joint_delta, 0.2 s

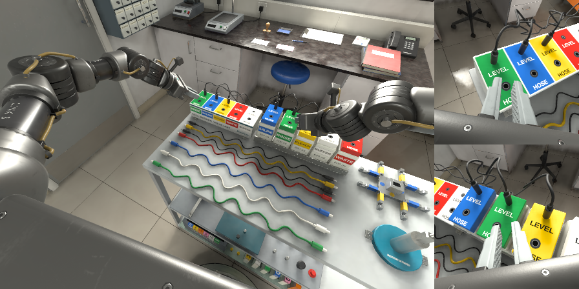R joints 98 27 -113 102 -36 -31 -50, 660 -95 163, 66 32 -68, 44 -90 0, 16. L joints 82 45 -98 64 -32 19 -108, 736 331 113, 51 -52 -68, -72 -69 0, 16. Torso joints 746. Base. Camera 121 26 616, 60 20 -78, 32 -95 0

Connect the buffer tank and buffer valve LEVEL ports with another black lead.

R554519491516434671455500 L584475414499376565424500 B500500500
